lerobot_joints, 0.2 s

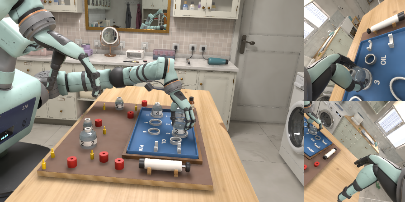R joints 157 86 -89 99 -116 115 -173, 513 -257 276, 0 0 -100, 100 0 0, 81, tips 13 -10 103, 18 89 104, 3 90 105. L joints 107 46 -56 67 106 -86 35, 717 90 66, 0 0 -100, -83 56 0, 41, tips 13 -11 104, 17 -65 105, 3 -65 105. Torso joints 94. Base. Camera 751 -708 425, -16 93 -33, 98 18 4
{"right_j1.pos": 156.6, "right_j2.pos": 86.4, "right_j3.pos": -88.8, "right_j4.pos": 98.8, "right_j5.pos": -115.7, "right_j6.pos": 114.7, "right_j7.pos": -172.6, "right_grip.pos": 100, "right_thumb_x.pos": 12.6, "right_thumb_y.pos": -10.3, "right_thumb_z.pos": 103.3, "right_index_x.pos": 17.8, "right_index_y.pos": 89.0, "right_index_z.pos": 104.3, "right_middle_x.pos": 3.4, "right_middle_y.pos": 89.6, "right_middle_z.pos": 105.3, "left_j1.pos": 107.4, "left_j2.pos": 46.2, "left_j3.pos": -55.7, "left_j4.pos": 66.6, "left_j5.pos": 105.7, "left_j6.pos": -85.5, "left_j7.pos": 34.6, "left_grip.pos": 51, "left_thumb_x.pos": 12.6, "left_thumb_y.pos": -11.4, "left_thumb_z.pos": 104.3, "left_index_x.pos": 17.4, "left_index_y.pos": -65.2, "left_index_z.pos": 105.3, "left_middle_x.pos": 3.0, "left_middle_y.pos": -65.2, "left_middle_z.pos": 105.3, "t1.pos": 94.0, "forward.pos": 0.0, "left.pos": 0.0, "turn_left.pos": 0.0}

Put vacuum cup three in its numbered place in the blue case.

{"right_j1.pos": 156.6, "right_j2.pos": 86.4, "right_j3.pos": -88.8, "right_j4.pos": 98.8, "right_j5.pos": -115.7, "right_j6.pos": 114.7, "right_j7.pos": -172.6, "right_grip.pos": 100, "right_thumb_x.pos": 12.6, "right_thumb_y.pos": -10.3, "right_thumb_z.pos": 103.3, "right_index_x.pos": 17.8, "right_index_y.pos": 89.0, "right_index_z.pos": 104.3, "right_middle_x.pos": 3.4, "right_middle_y.pos": 89.6, "right_middle_z.pos": 105.3, "left_j1.pos": 107.2, "left_j2.pos": 46.2, "left_j3.pos": -55.7, "left_j4.pos": 66.6, "left_j5.pos": 105.4, "left_j6.pos": -85.3, "left_j7.pos": 34.4, "left_grip.pos": 33, "left_thumb_x.pos": 14.5, "left_thumb_y.pos": -25.4, "left_thumb_z.pos": 102.3, "left_index_x.pos": 16.9, "left_index_y.pos": -55.6, "left_index_z.pos": 104.1, "left_middle_x.pos": 3.3, "left_middle_y.pos": -59.9, "left_middle_z.pos": 104.3, "t1.pos": 94.0, "forward.pos": 0.2, "left.pos": 0.0, "turn_left.pos": 0.0}
